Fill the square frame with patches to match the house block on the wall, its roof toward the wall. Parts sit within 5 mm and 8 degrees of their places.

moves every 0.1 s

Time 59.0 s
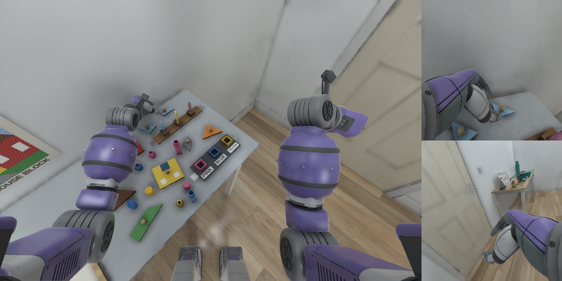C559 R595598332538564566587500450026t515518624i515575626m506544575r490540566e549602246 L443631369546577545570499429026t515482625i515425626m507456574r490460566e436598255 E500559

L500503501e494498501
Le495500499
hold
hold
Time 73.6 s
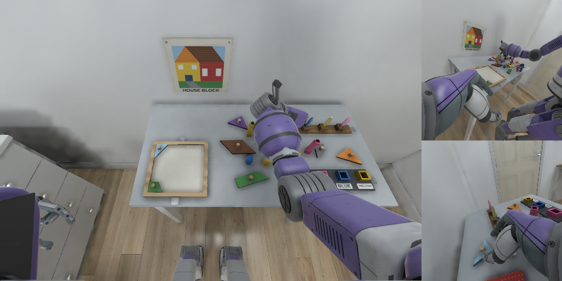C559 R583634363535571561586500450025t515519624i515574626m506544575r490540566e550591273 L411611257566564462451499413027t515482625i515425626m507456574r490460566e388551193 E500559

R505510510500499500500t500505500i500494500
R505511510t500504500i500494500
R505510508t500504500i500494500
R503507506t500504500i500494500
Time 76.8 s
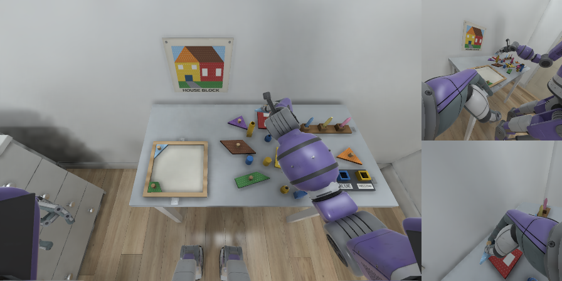C559 R552623364466571561587499549003t515533625i516556626m506544568r490541561e573596251 L411611257566564462451499413027t515482625i515425626m507456574r490460566e388551193 E500559

R473492492500481501500
R473493491500481500500
R472492490500481500500
R472494490500482501500
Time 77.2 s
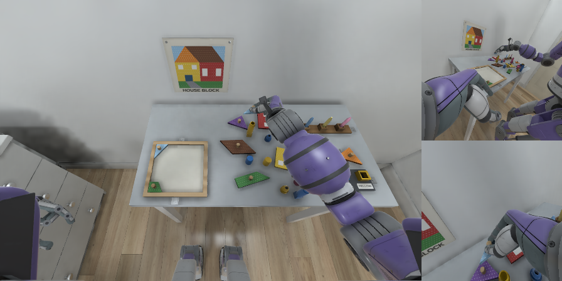C559 R541620360452571551572499569003t515533625i516556626m506544568r490541561e580593251 L411611257566564462451499413027t515482625i515425626m507456574r490460566e388551193 E500559

R472495489500481501500
R472495488500481500500
R473496488500482500500
R473497487499482500500t502506498e516487510
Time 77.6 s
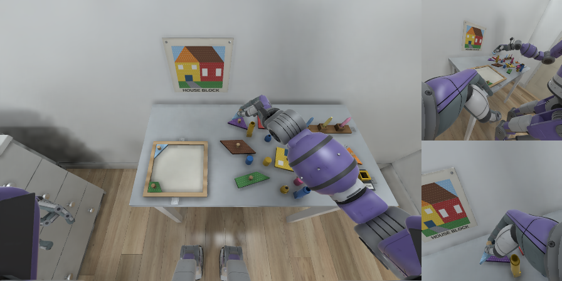C559 R526618354438571534548500588003t515533625i516556626m506544568r490541561e586590252 L411611257566564462451499413027t515482625i515425626m507456574r490460566e388551193 E500559

R473498487499481500500
R474500487500481501500
R474501486500481501500
R475501486500481500500
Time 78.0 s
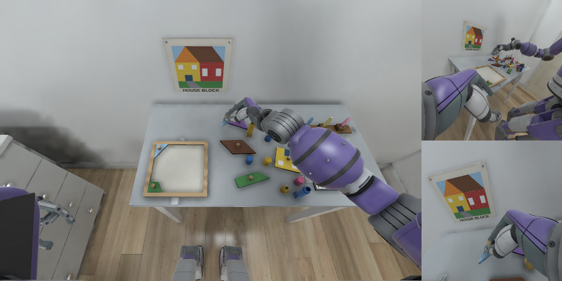C559 R514618347431571515521500598002t516533624i516557626m506544568r490541561e591585258 L411611257566564462451499413027t515482625i515425626m507456574r490460566e388551193 E500559

R476502486500482500500
R476504486499482500500
R477506486499481500500t500505499i501494498
R479507487500481500500
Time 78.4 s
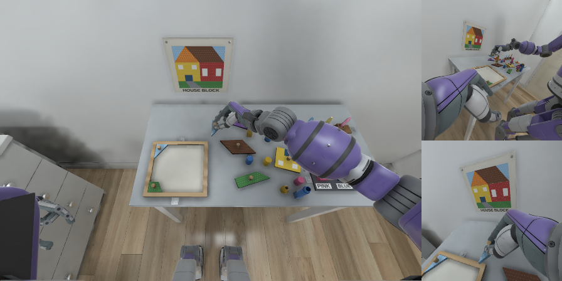C559 R504620340430571495493501600002t516533624i516556626m506544568r490541561e593579265 L411611257566564462451499413027t515482625i515425626m507456574r490460566e388551193 E500559

R479508487500481501500
R481510488500481501500
R482511488500481500500
R484512489499482500500
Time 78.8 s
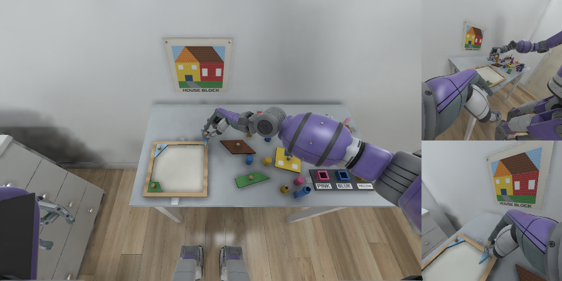C559 R495624333434571476465500594003t516532625i516556626m506544568r490541561e591574275 L411611257566564462451499413027t515482625i515425626m507456574r490460566e388551193 E500559

R486513491499482500500
R487516491500481500500
R488518492500482500500
R491519493500486500500
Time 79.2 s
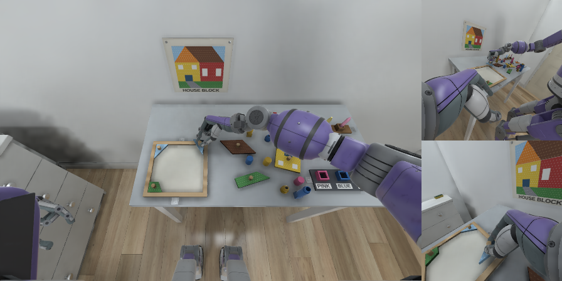C559 R490631329443571458442501581003t516532625i516556626m506544568r490541561e582576280 L411611257566564462451499413027t515482625i515425626m507456574r490460566e388551193 E500559

R495517496501491500500
R498511498500495500500
hold
hold
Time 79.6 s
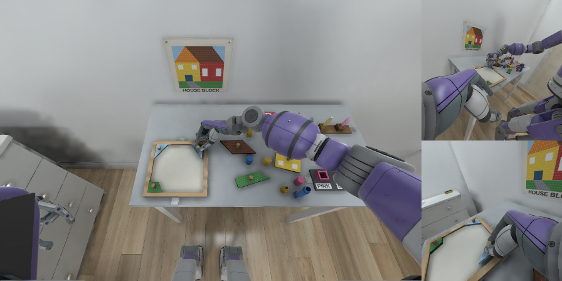C559 R489636328447570453435501576003t516532625i516556626m506544568r490541561e577579280 L411611257566564462451499413027t515482625i515425626m507456574r490460566e388551193 E500559

hold
hold
R500502501501500501500
R501504501
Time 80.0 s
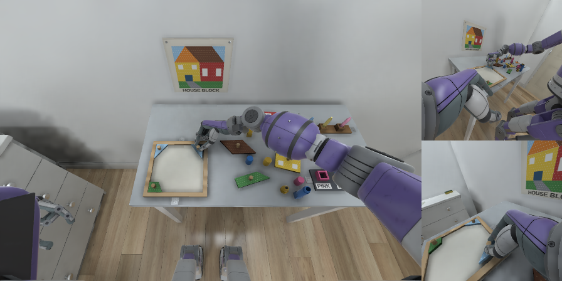C559 R489636328446570454435500576003t516532625i516556626m506544568r490541561e577579280 L411611257566564462451499413027t515482625i515425626m507456574r490460566e388551193 E500559

R501505501501499501500
R500504501
R502504502500500500500
R504503504
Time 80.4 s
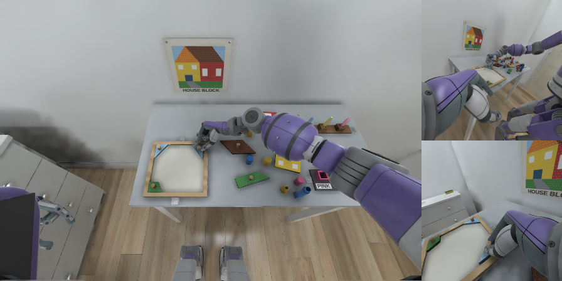C559 R490638329446571454434499575003t516532625i516556626m506544568r490541561e575580279 L411611257566564462451499413027t515482625i515425626m507456574r490460566e388551193 E500559

R504502503
R502502502
hold
hold
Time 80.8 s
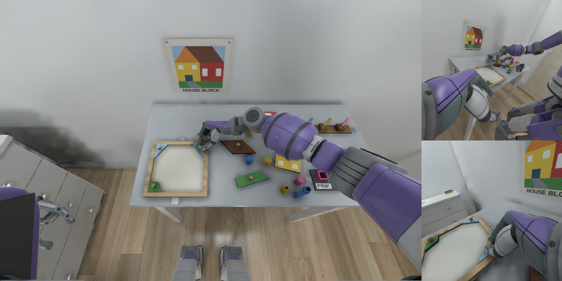C559 R490638330446570454434499575003t516532625i516556626m506544568r490541561e575580280 L411611257566564462451499413027t515482625i515425626m507456574r490460566e388551193 E500559

hold
Rt500503499i500497499
R500500500501500499500t499500500i500499500
Rt500499500i500501500
R500500500501500499500t500498500i500502500
